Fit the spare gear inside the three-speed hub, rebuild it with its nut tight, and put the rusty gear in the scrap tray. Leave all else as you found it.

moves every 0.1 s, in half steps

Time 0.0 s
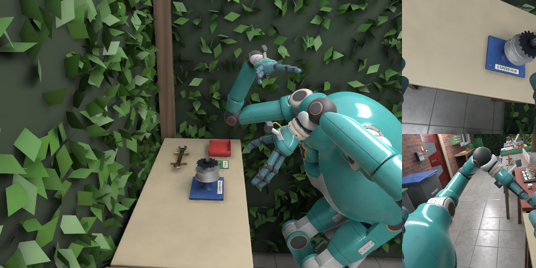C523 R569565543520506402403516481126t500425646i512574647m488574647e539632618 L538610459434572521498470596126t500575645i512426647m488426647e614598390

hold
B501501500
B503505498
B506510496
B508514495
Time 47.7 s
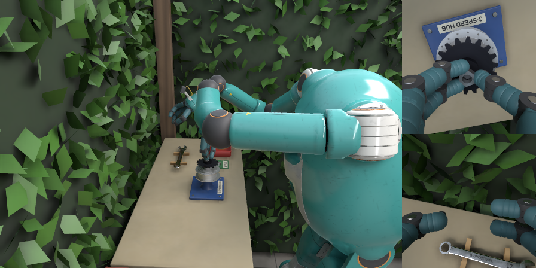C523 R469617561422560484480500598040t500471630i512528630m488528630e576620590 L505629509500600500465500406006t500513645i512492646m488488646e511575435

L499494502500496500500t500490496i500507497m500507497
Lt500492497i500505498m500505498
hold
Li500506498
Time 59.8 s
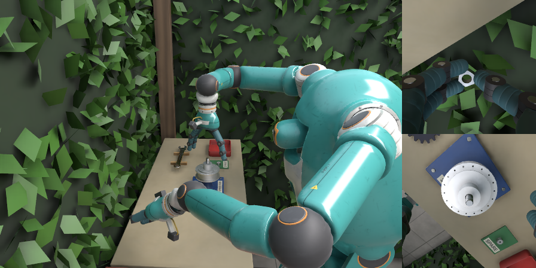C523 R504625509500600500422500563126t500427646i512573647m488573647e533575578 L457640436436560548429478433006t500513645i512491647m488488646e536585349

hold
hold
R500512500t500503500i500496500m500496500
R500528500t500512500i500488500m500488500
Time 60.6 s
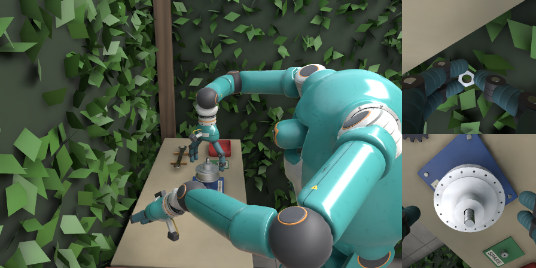C523 R504638509500600500422500563102t500439646i512558646m488559647e534582578 L457640436436560548429478433006t500513645i512491647m488488646e536585349

R500546500t500506500i500487500m500488500
R500528500t500506500i500487500m500487500
R500514500t500507500i500487500m500488500
Rt500508500i500487500m500488500
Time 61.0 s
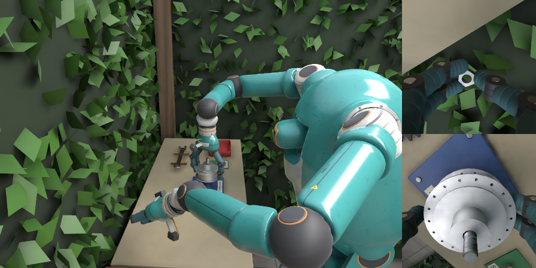C523 R504645509500600500422500563081t500446646i512543646m488545646e535586578 L457640436436560548429478433006t500513645i512491647m488488646e536585349

Rt500509500i500494500m500488500
Rt500509500i500501500m500501500
Rt500501500i500497500m500498500
Rt500510500i500489499m500492499 L500500500
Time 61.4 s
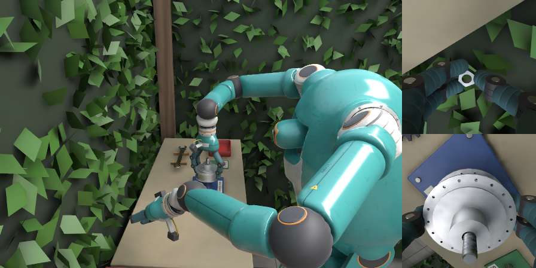C523 R504646509500600500422500563073t500452646i512541646m488542647e535586578 L456640436436560548429478433006t500513645i512491647m488488646e536585349

Rt500517499i500481498m500482498
Rt500520498i500482497m500482497
Rt500523497i500480497m500481497
Ri500481497
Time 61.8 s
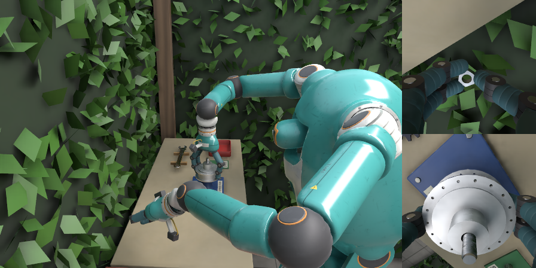C523 R504646509500600500422500563068t500453645i512537646m488539646e535586578 L456640436436560548429478433006t500513645i512491647m488488646e536585349

hold
Rm500481497
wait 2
R500484500
R500468500
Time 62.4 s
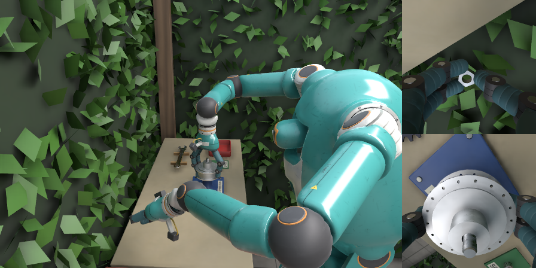C523 R504643509500600500422500563068t500453645i512537646m488539646e534586578 L456640436436560548429478433006t500513645i512491647m488488646e536585349

R500454500
R502444501
R502438501
R499434502
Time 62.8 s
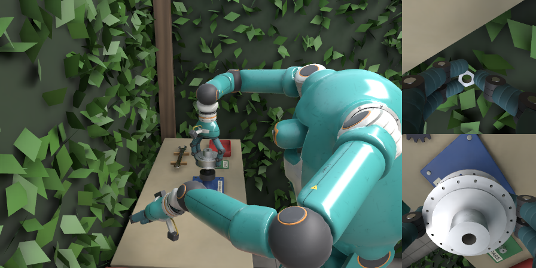C523 R504633509500600500422500563068t500453645i512537646m488539646e534580578 L456640436436560548429478433006t500513645i512491647m488488646e536585349

R490436505
R478444510
R454462519500504500500
R433482530500506500500
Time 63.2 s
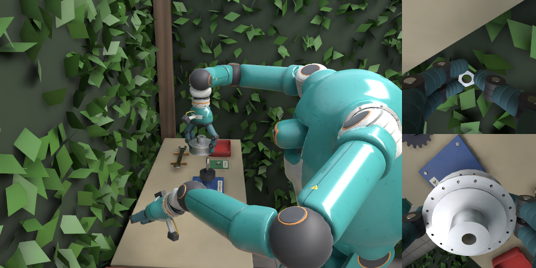C523 R497621513500600499424500565068t500453645i512537646m488539646e533573578 L456640436436560548429478433006t500513645i512491647m488488646e536585349

R423496535500506500500
R417500536500506500500
R418508535500508500500
R425520532502508501500
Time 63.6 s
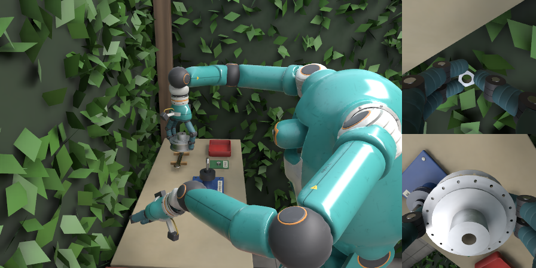C523 R481621520501600499427501568068t500453645i512537646m488539646e531573576 L456640436436560548429478433006t500513645i512491647m488488646e536585349

R443544524
R463568515499502502500
R484584507
R496588502
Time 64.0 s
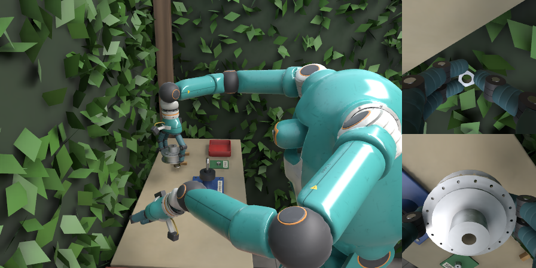C523 R472635524501600499428501570068t500453645i512537646m488539646e529579573 L456640436436560548429478433006t500513645i512491647m488488646e536585349

R500586500
R501584498
R501572498
R500554500
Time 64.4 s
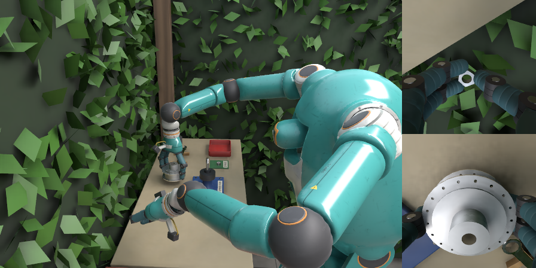C523 R472655524500600500428500569068t500453645i512537646m488539646e530588571 L456640436436560548429478433006t500513645i512491647m488488646e536585349

R501532498
R501518498t500516499i500486498m500486498
R500508500t500505500i500495500m500495500
Rt500499500i500501500m500501500
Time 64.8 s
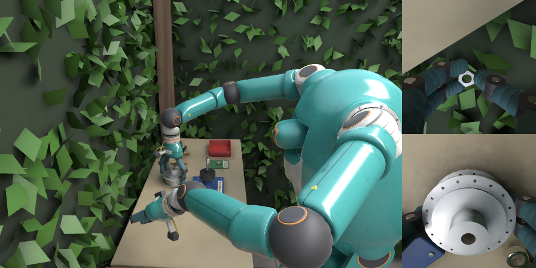C523 R472659524500600500428500569070t500451645i512537646m488539646e530591571 L456640436436560548429478433006t500513645i512491647m488488646e536585349

Rt500499500i500502500m500502500
Rt500498500i500503500m500503500
Rt500497500i500504500m500504500
Rt500489500i500517500m500516500
Rt500488500i500521499m500519500
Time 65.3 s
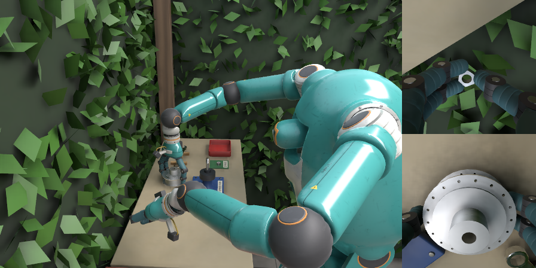C523 R472659524500600499428500569088t500444645i512548647m488549647e530590571 L456640436436560548429478433006t500513645i512491647m488488646e536585349

Rt500494500i500515499m500512500
Rt500501500i500505500m500504500
Rm500499500
hold
Ri500499500
Ri500499500
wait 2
R500484500
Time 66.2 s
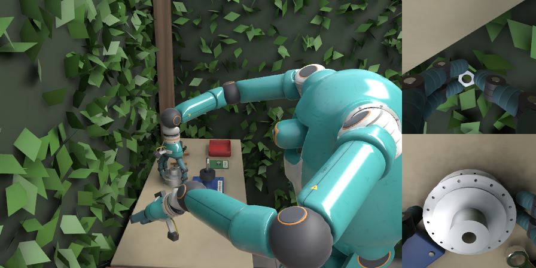C523 R472659524500600500428500569098t500442645i512557647m488557647e530590571 L456640436436560548429478433006t500513645i512491647m488488646e536585349

R500466500t500504500i500496500m500496500
R499436502t500512500i500488500m500488500
R500412500i500488500m500488500
R502398501t500509500i500489500m500489500
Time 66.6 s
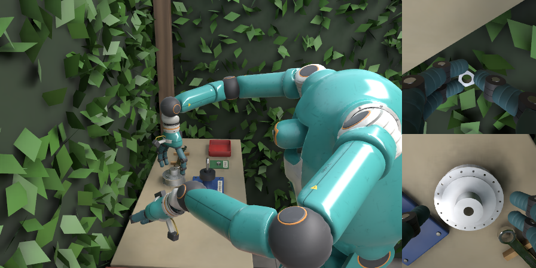C523 R472645524500600499428500570080t500451645i512548647m488548647e530584572 L456640436436560548429478433006t500513645i512491647m488488646e536585349

R508398498t500505500i500495500m500495500
R531410488501498498500t500504500i500497500m500497500
R555428475500496500500t500498501i500495500m500495500
R579462466500494500500t500497500i500499500m500499500
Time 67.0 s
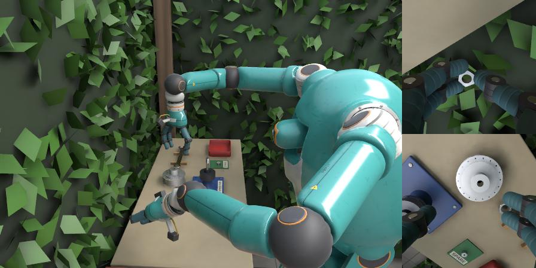C523 R477627522500600499427500569070t500456645i512543647m488543647e531575575 L456640436436560548429478433006t500513645i512491647m488488646e536585349

R595490459501492498500t500503500i500498500m500498500
R595504459501492498500t500512499i500494500m500494500
R587504461500492500500t500501500i500499500m500499500
R564504471t500499500i500502500m500502500
